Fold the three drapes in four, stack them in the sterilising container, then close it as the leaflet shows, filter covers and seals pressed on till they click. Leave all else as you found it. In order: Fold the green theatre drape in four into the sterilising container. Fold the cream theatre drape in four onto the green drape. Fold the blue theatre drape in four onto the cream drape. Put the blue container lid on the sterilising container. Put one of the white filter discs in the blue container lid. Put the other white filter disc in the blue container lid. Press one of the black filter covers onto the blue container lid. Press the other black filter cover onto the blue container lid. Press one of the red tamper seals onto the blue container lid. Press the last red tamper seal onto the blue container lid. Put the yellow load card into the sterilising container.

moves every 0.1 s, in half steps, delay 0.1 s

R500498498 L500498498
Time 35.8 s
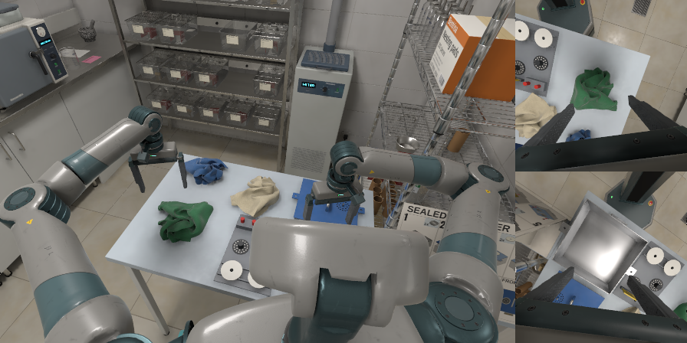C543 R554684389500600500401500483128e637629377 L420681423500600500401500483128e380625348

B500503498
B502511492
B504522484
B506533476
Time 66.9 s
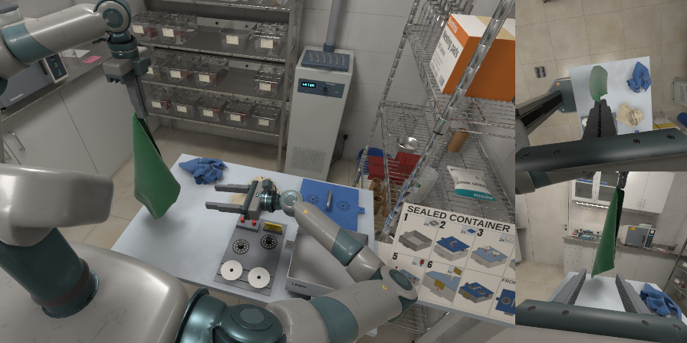C543 R461678412405517525525500597070e578671328 L416615432500600500525500597002e340572401

hold
hold
hold
hold
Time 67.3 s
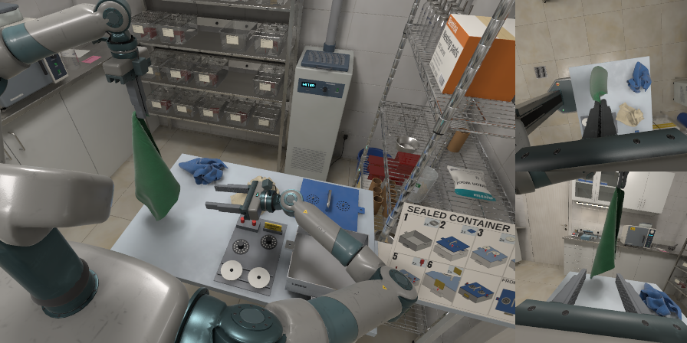C543 R461678412405517525525500597070e578671328 L416615432500600500525500597002e340572401

hold
hold
hold
hold
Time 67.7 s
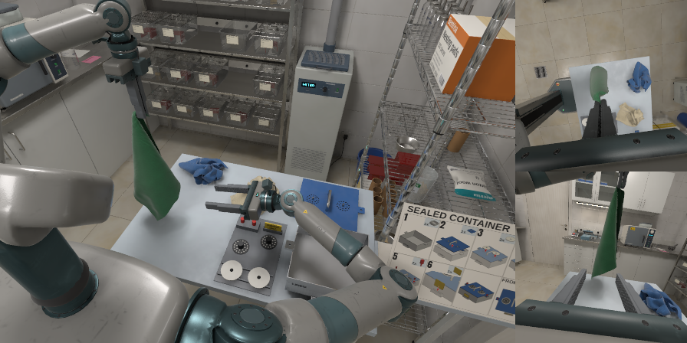C543 R461678412405517525525500597070e578671328 L416615432500600500525500597002e340572401

hold
hold
hold
hold
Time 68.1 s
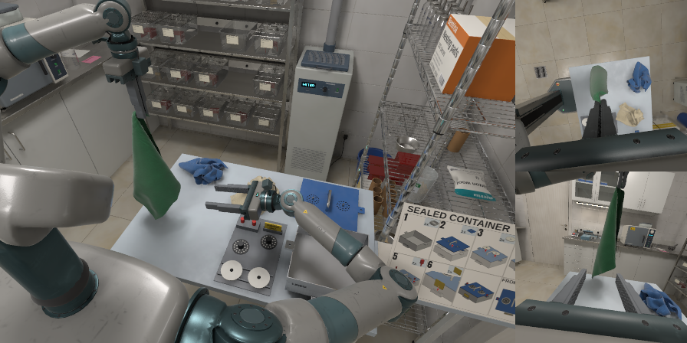C543 R461678412405517525525500597070e578671328 L416615432500600500525500597002e340572401

hold
hold
hold
hold
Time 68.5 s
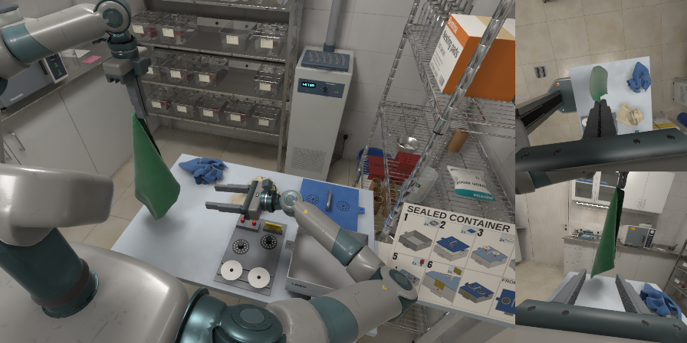C543 R461678412405517525525500597070e578671328 L416615432500600500525500597002e340572401

hold
hold
hold
hold
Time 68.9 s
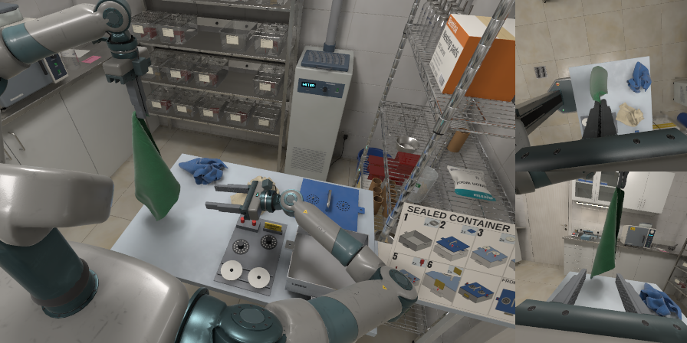C543 R461678412405517525525500597070e578671328 L416615432500600500525500597002e340572401

hold
hold
hold
hold
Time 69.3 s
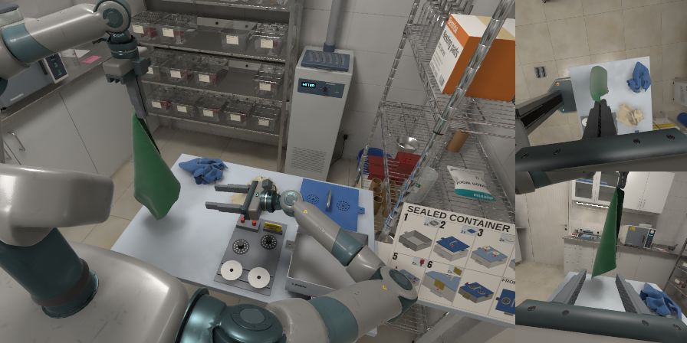C543 R461678412405517525525500597070e578671328 L416615432500600500525500597002e340572401

hold
hold
hold
hold
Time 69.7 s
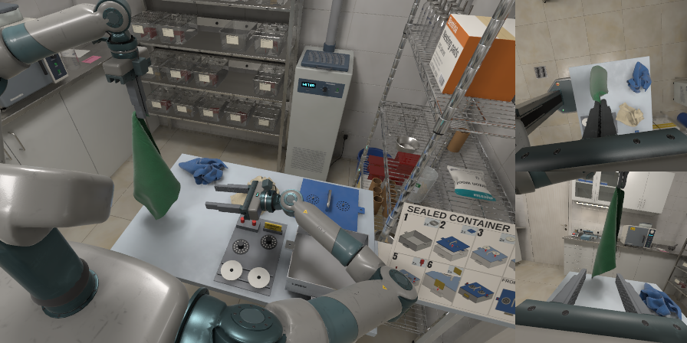C543 R461678412405517525525500597070e578671328 L416615432500600500525500597002e340572401

hold
hold
hold
hold
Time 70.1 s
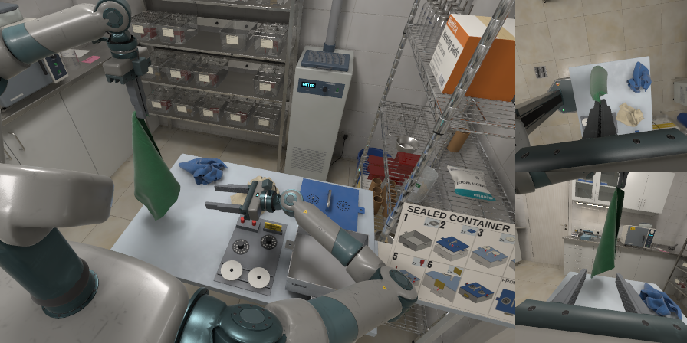C543 R461678412405517525525500597070e578671328 L416615432500600500525500597002e340572401

hold
R494500499500500500475 L500498498500510500500
R488502499 L500498498500520500500
R484502500 L500498498500528500500
R482502500 L500498498500530500500e502496500
R482502500500500502500 L500498498500532500500e501486494
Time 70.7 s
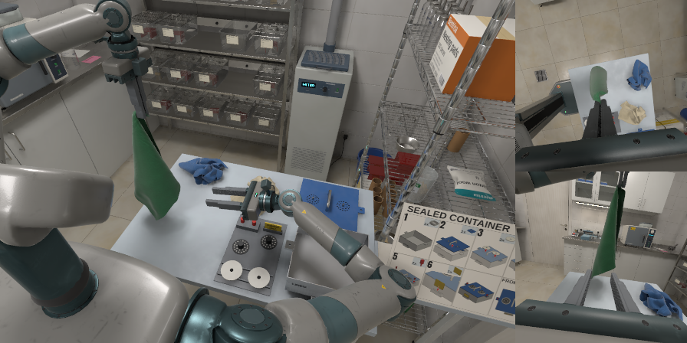C543 R460679412405517525525500597045e578672329 L416615432500600500533500595002e340573401

R482504500 L500498496502532500500
R484504498 L500498496502532500500
R484504500502500502500 L500498496502532500500
R482504500 L498498498500532500500
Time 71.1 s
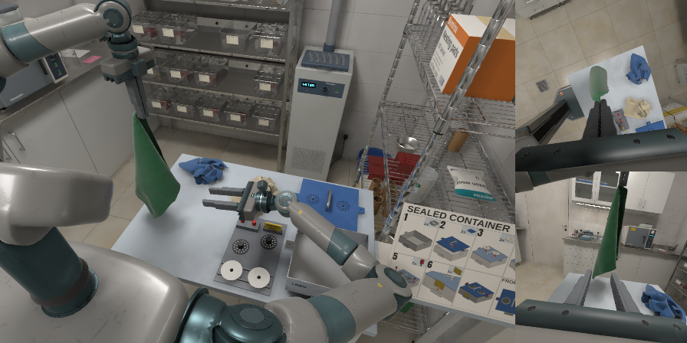C543 R457679412404516524525500597045e576673330 L416615432500600500549500587003e340571400

R482504500 L498498498500532500500
R482504500500500502500 L498498498500532500500
R482504500 L500498496500532500500e504506504
R484504500 L500498496500532500500
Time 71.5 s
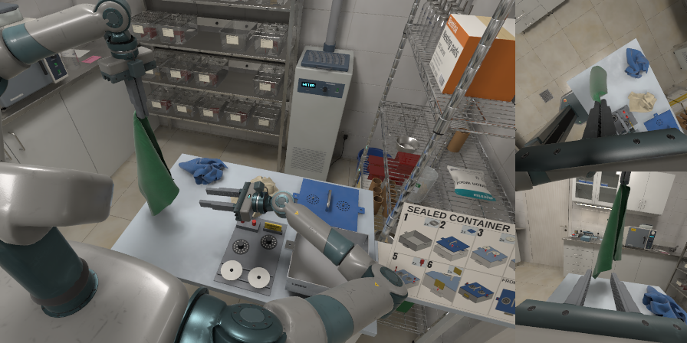C543 R455680413404516524525500597045e574674331 L416615432500600500563500578003e340572401

R484504500 L500498496500530500500
R484502500500500502500 L500498498500530500500e504496500
R482504500 L500498498500532500500e503486494
R482504500 L500498498500532500500
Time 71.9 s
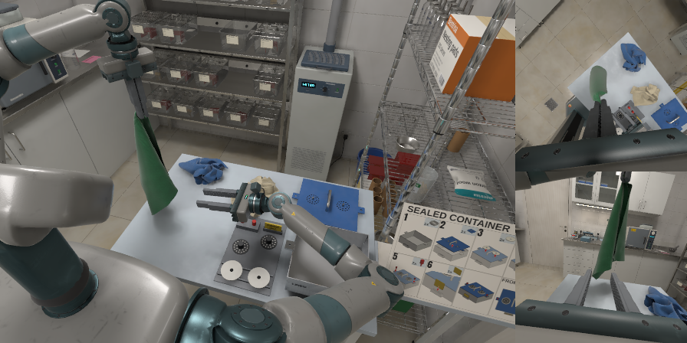C543 R452681413404515525525500597045e573675333 L416615432500600500575500566003e340573401

R482504500502500502500 L500498496500532500500
R484504500 L500498496500532500500
R484504502 L500498498500532500500
R484502502500502502500 L500498498500532500500
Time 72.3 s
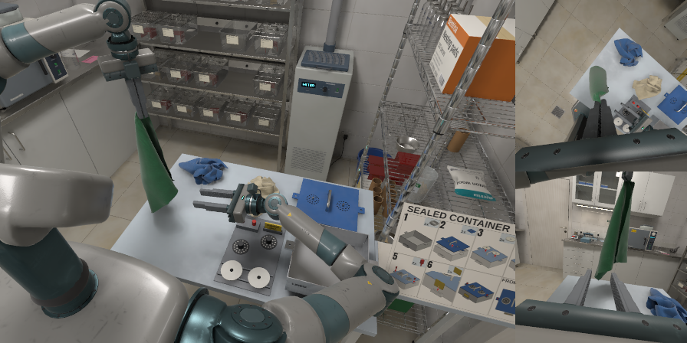C543 R449682413404514524525500597045e571677334 L416615432500600500586500551003e340572400

R482502500 L500498498500532500500e503506506
R482504500 L500498496500532500500
R484504498500500502500 L500498496500530500500
R484504500 L500498496500530500500e502496498
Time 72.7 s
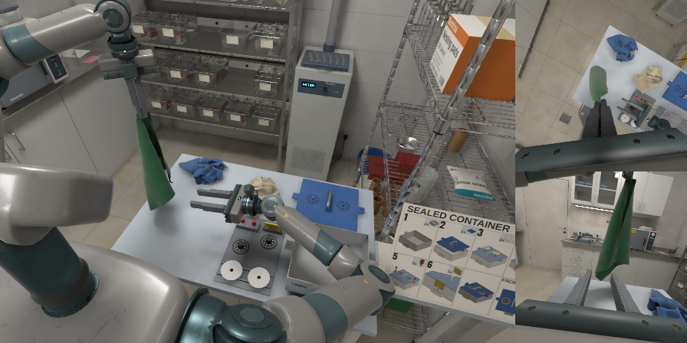C543 R447683414404513525525500597045e570678335 L416615432500600500593500538003e340573401

R484504500 L500498498500532500500e501488492
R484504500502500502500 L500498498500532500500
R484502500 L502498496500532500500
R482502500 L502498496500532500500
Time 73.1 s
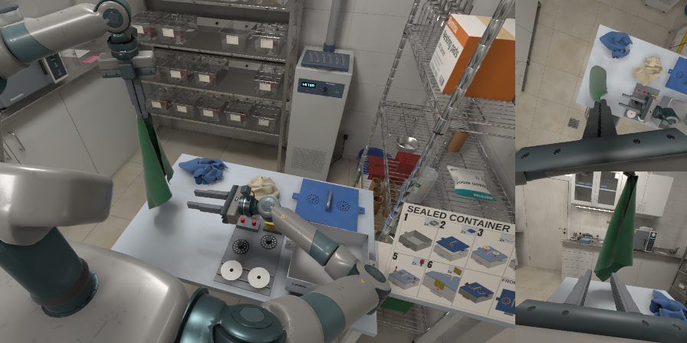C543 R444684414404512525525500597045e568680336 L416615432500600500598500519003e340571400

R482502500500500502500 L500498498500532500500
R482504500 L500498498500532500500e502506504
R484504500 L500498498500530498500
R484504500 L500498496502532498500
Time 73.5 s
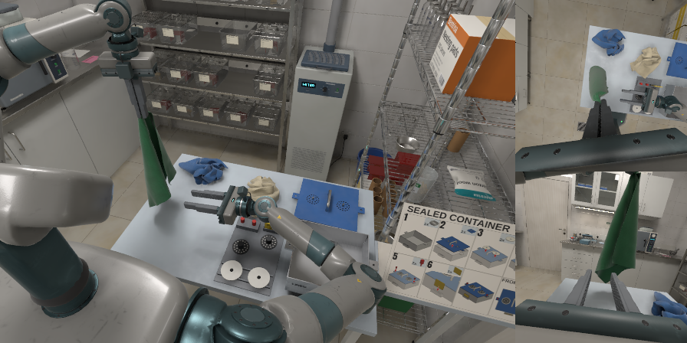C543 R441684414404511525525500597045e566681337 L416615432500600499600500502003e341572401

R484504500500500502500 L500498496502532500500
R484504500 L500498496500532500500
R484504500 L500498498500532500500e506496501
R484502502502500502500 L500498498500532500500e503486494
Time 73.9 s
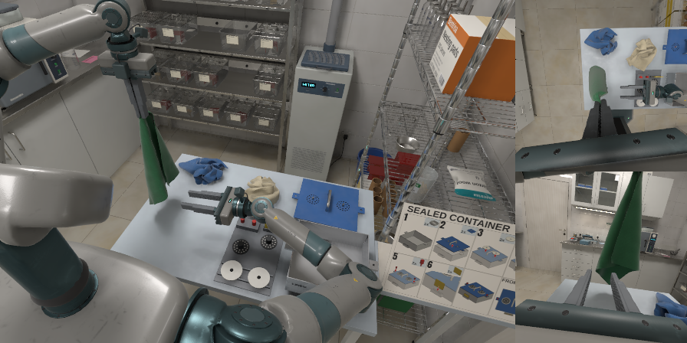C543 R439685415404510525525500597045e564683338 L416615432500600500599500484003e340573401

R484502500 L500498498500530500500
R488502499
L500498496500512500500
hold
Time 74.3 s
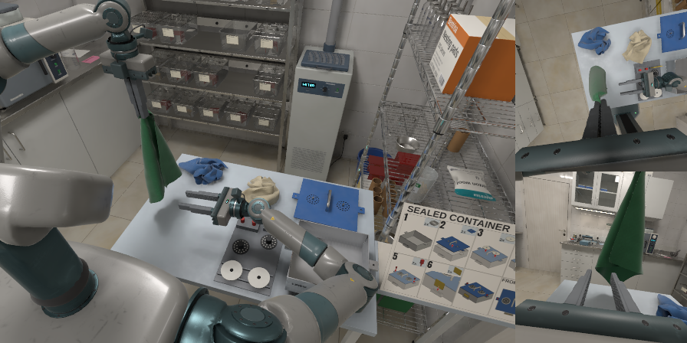C543 R436686415404509525525500597045e562684339 L416615432500600500595500469003e340572400

hold
hold
hold
hold
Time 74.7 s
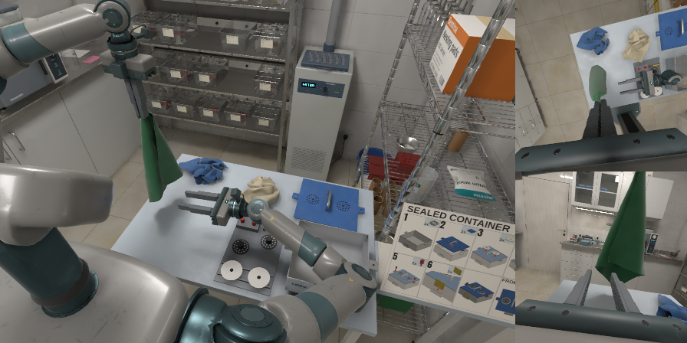C543 R436686415404509525525500597045e562684339 L416615432500600500594500466003e340572400

L502498496
hold
hold
hold
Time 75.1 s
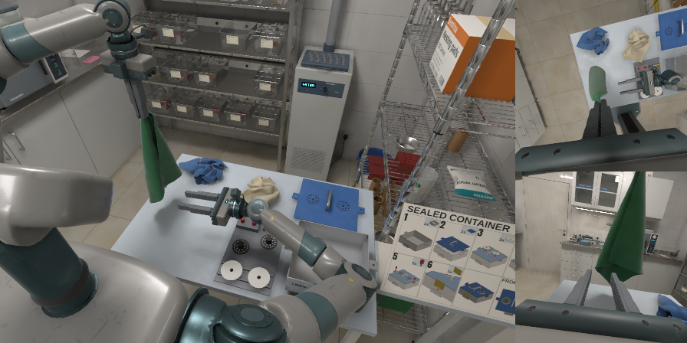C543 R436686415404509525525500597045e562684339 L416615432500600500594500467003e340572400

hold
hold
hold
hold
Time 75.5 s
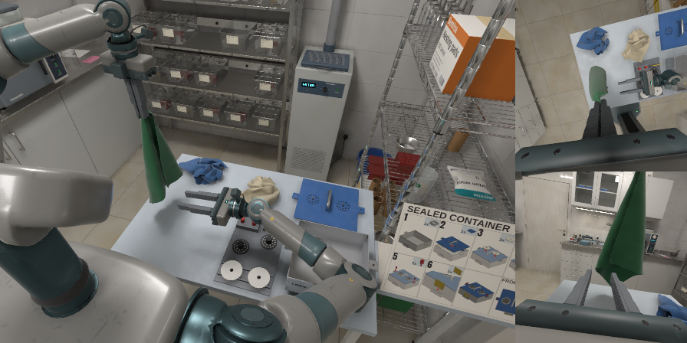C543 R436686415404509525525500597045e562684339 L416615432500600500594500467003e340572400

hold
hold
hold
hold
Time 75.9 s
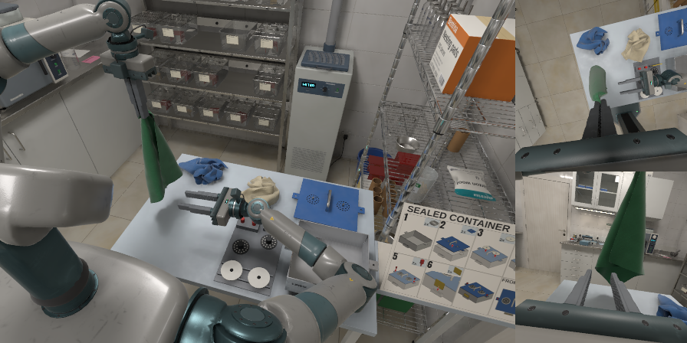C543 R436686415404509525525500597045e562684339 L416615432500600500594500467003e340572400

hold
hold
hold
R492494501498514498495
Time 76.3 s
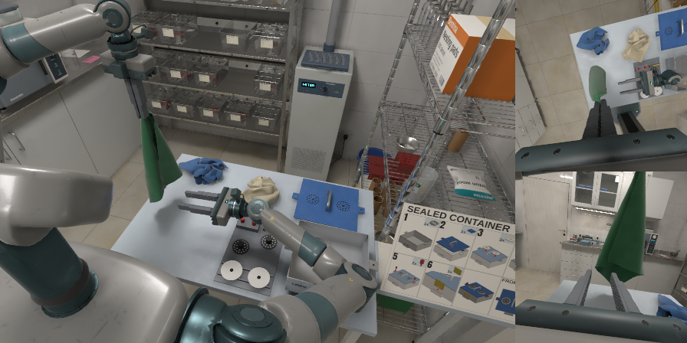C543 R436686415404509525525500597045e562684339 L416615432500600500594500467003e340572400

R484490504498526498500e531428531
R476484502498530498500e540378560
R482482498500528500500e534342581 L500498496
R485484495500524500500
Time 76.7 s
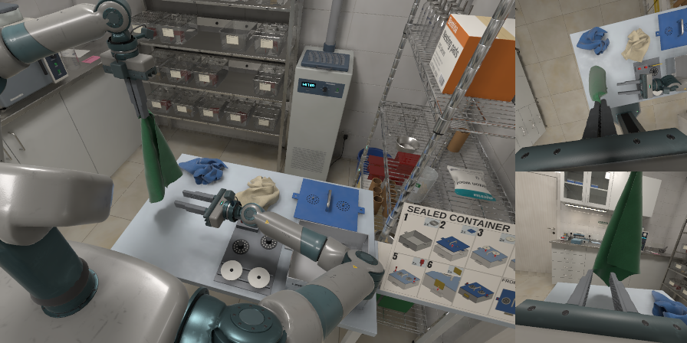C543 R433685416407510536537501593040e565675343 L416615432500600500594500467003e340572400

R492486499498524500500e497330593
R492488503498530498500e471348591
R492490505496538496500e452380583
R488490505497542494500e439412576
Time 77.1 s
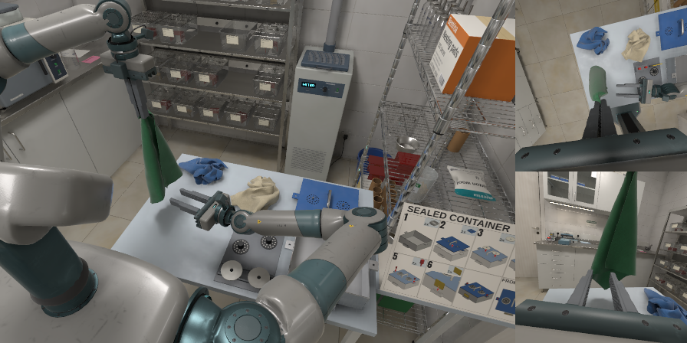C543 R431682416413510549549501587040e566649357 L416616432500600500594500467003e340572400

R488490505497544494500e432444567
R486490505497544494500
R486488505497544494500
R486486503495544494500
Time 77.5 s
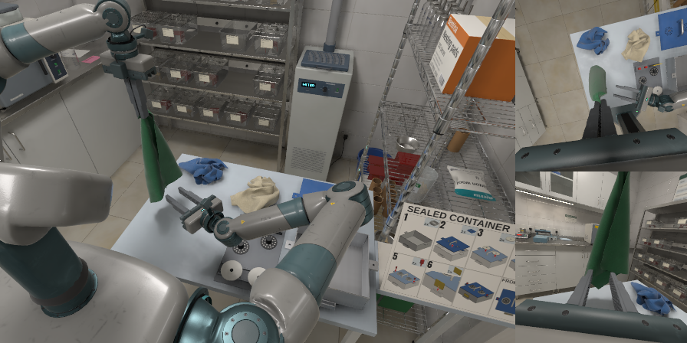C543 R429681417427512568568501573040e556637369 L416615432500600500594500467003e340572400

R486484501496544496500
R486484499498544496500
R486484499498544496500
R486484497498544496500
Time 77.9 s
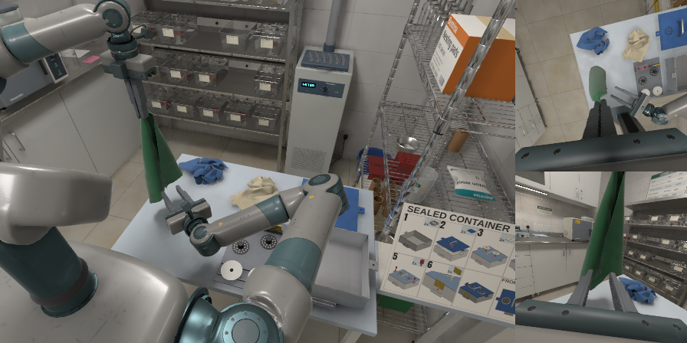C543 R426679418446515582584501555040e543639377 L416615432500600500594500467003e340572400

R488484497498542496500e395532534
R491488495498530498500
hold
hold
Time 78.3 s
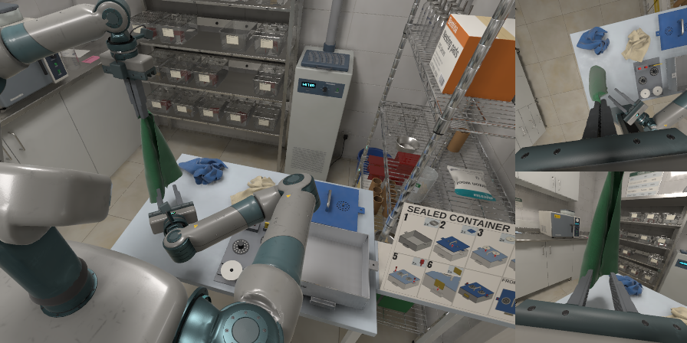C543 R424677418462518591592500538040e527644382 L415615432500600500594500467003e340572400

R504498498
hold
hold
hold
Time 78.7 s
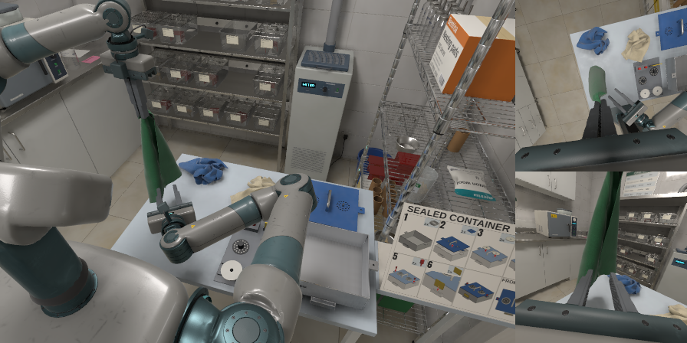C543 R424677418465518592594500535040e525645383 L416615432500600500594500467003e340572400

hold
hold
hold
hold
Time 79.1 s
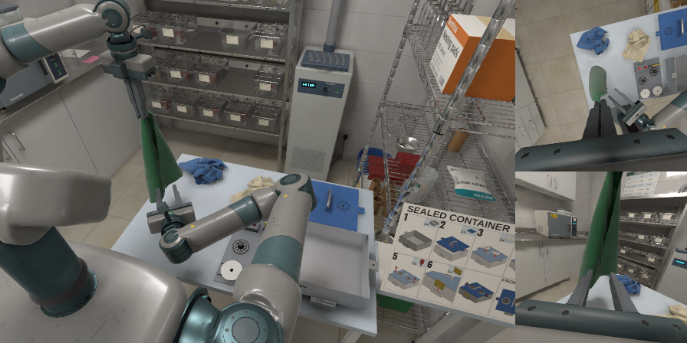C543 R424677418465518592594500535040e525645383 L415615432500600500594500467003e340572400

hold
hold
hold
hold
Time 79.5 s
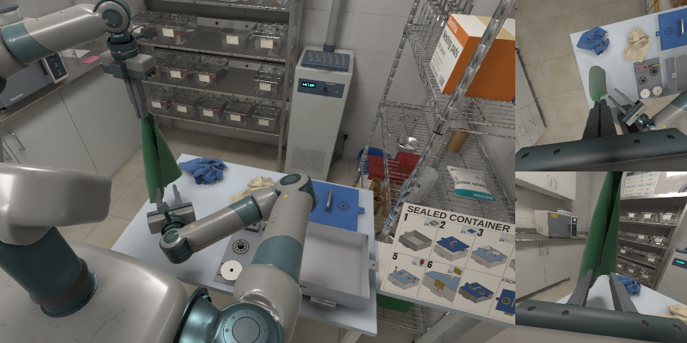C543 R424677418465518592594500535040e525645383 L416615432500600500594500467003e340572400

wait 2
R500498498
R499502506
R495504515
R492508523
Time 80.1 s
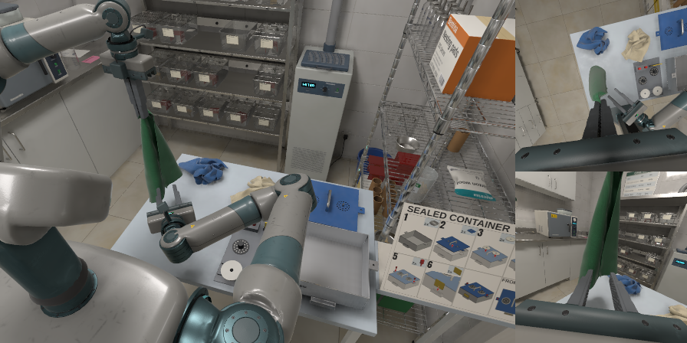C543 R424677418465518592594500535040e525645383 L416615432500600500594500467003e340572400

R491508527
R491510527
R491510527
R492510525
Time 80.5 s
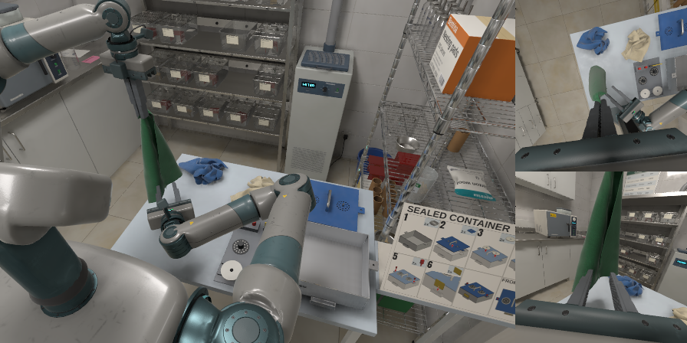C543 R422679423465518592594500535040e524645383 L415615432500600500594500467003e340572400

R492510525
R492508525
R491508527
R491508527
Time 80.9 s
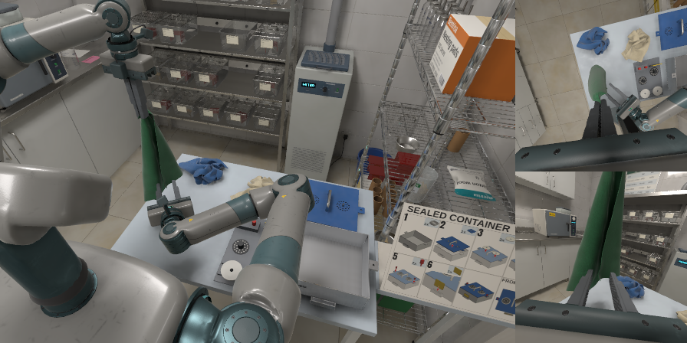C543 R421681428465518592594500535040e523645383 L416615432500600500594500467003e340572400

R493510527
R493510527
R492508525502502500500
R494506517
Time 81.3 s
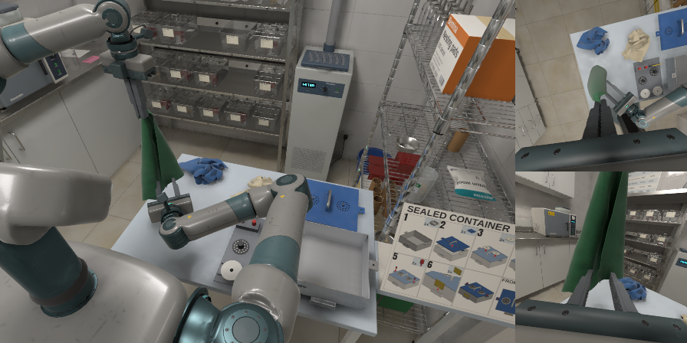C543 R419682432465518592594500535040e522646383 L416615432500600500594500467003e340572400

R497502508
hold
hold
hold
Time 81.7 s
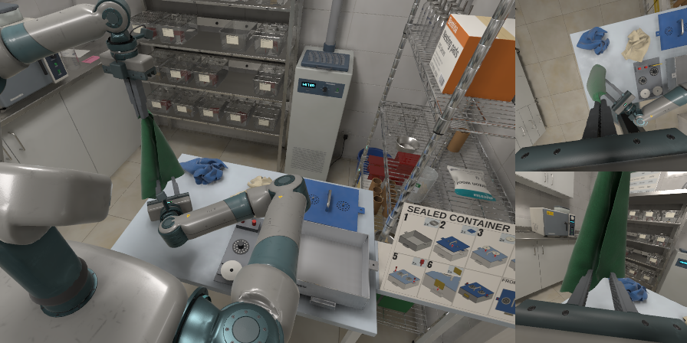C543 R418683434466517592594500535040e521647383 L415615432500600500594500467003e340572400

hold
hold
hold
R504496498
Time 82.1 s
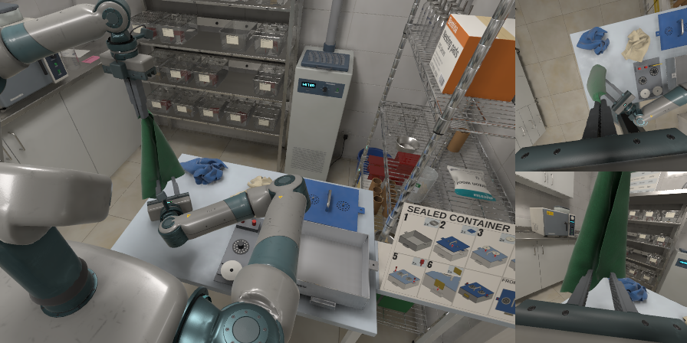C543 R418683434466517592594500535040e521647383 L416615432500600500594500467003e340572400

hold
hold
hold
hold
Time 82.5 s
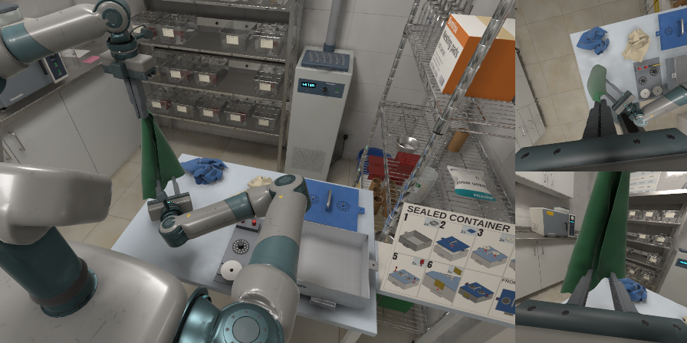C543 R419683434466517592594500535040e521646383 L416615432500600500594500467003e340572400

hold
hold
hold
hold
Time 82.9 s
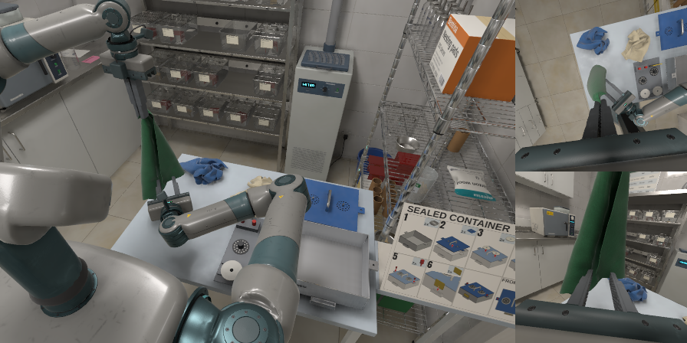C543 R419683434466517592594500535040e521646383 L416615432500600500594500467003e340572400

hold
hold
hold
hold
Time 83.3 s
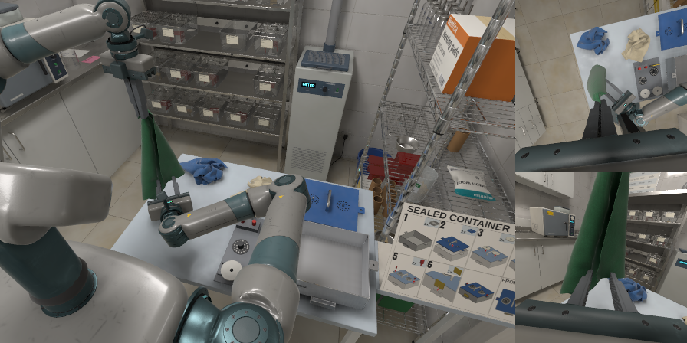C543 R419683434466517592594500535040e521646383 L416615432500600500594500467003e340572400

hold
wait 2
R498490498500498500500
R496482500
R496480500
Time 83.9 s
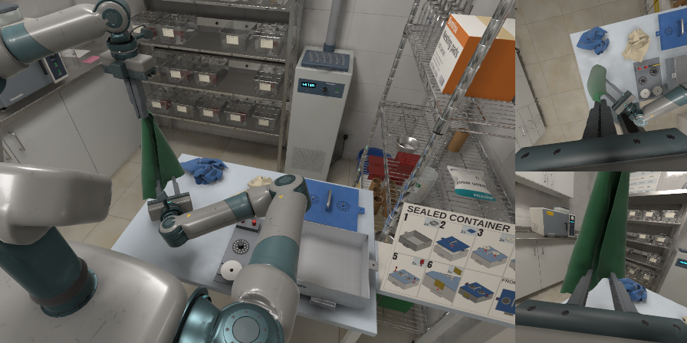C543 R418683434466517592594500535040e521646383 L416615432500600500594500467003e340572400

hold
hold
hold
hold
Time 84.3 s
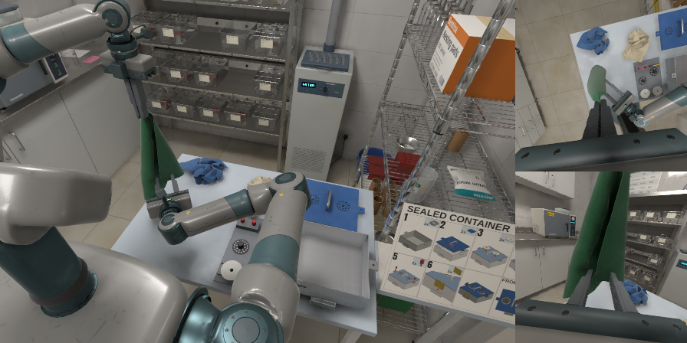C543 R418681435465517592594500535040e521645384 L415615432500600500594500467003e340572400

R502498498500500502493
hold
R502498498500500500493
hold
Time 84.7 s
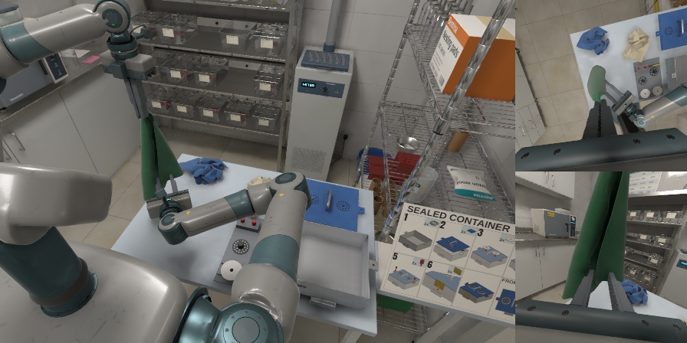C543 R418681435465517592594500535033e522645384 L416615432500600500594500467003e340572400

R502498496500500500493
hold
R502498496500500500493
hold
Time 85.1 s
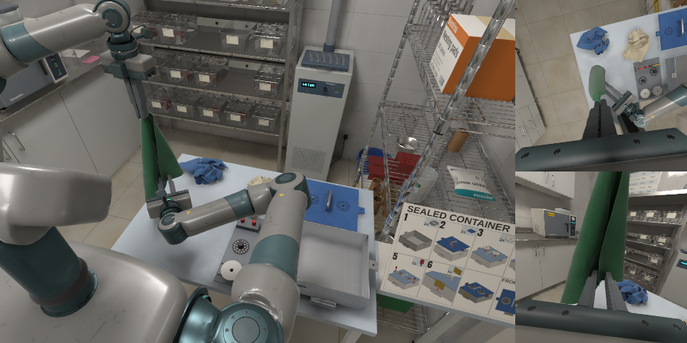C543 R418681435465517592594500535019e522645384 L416615432500600500594500467003e340572400

R502498498500500500496
hold
R500498498500500500497
hold
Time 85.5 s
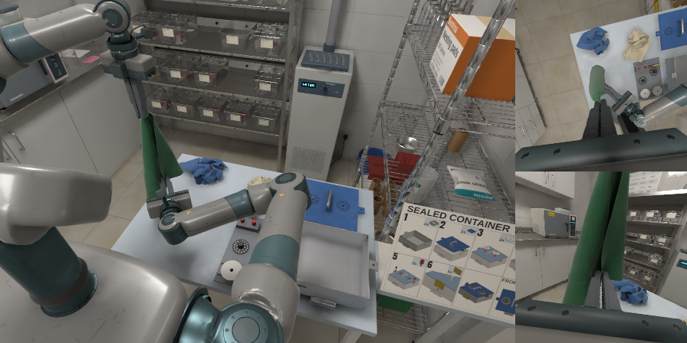C543 R418681435465517592594500535005e522645384 L416615432500600500594500467003e340572400

hold
hold
hold
R502498498500500500504
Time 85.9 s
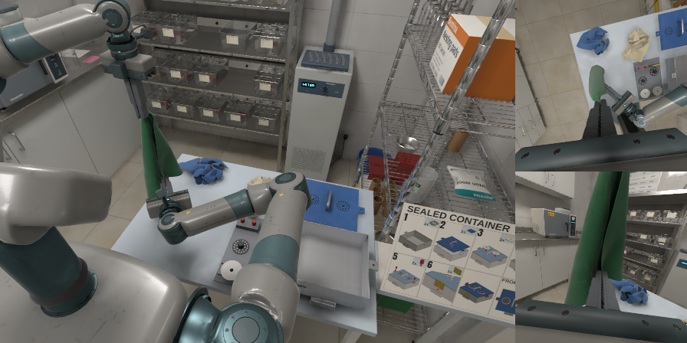C543 R418681435465517592594500535002e521645384 L416615432500600500594500467003e340572400

hold
hold
hold
hold
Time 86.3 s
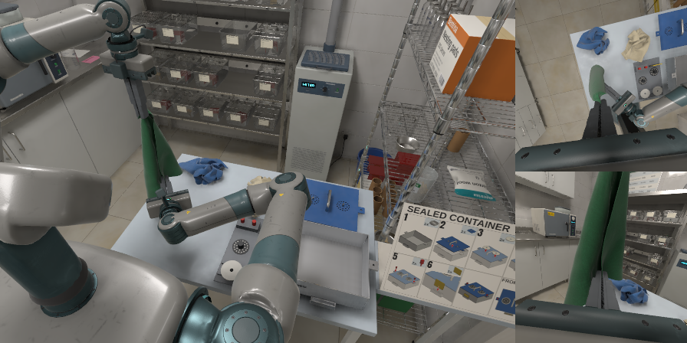C543 R418681435465518592594500535002e521645384 L416615432500600500594500467003e340572400

R502496496
hold
hold
hold
R502498498
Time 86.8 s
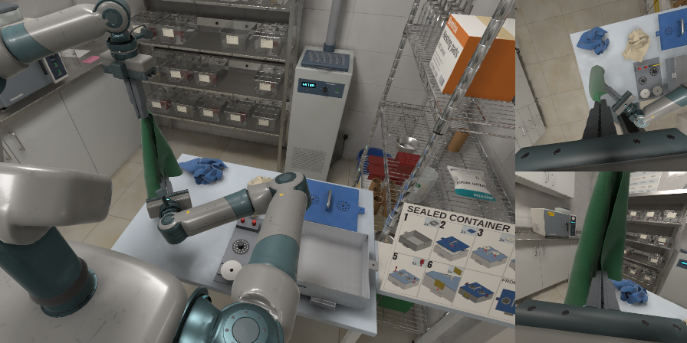C543 R418681435465518592594500535002e521644384 L416615432500600500594500467003e340572400

Re500492502
hold
hold
hold
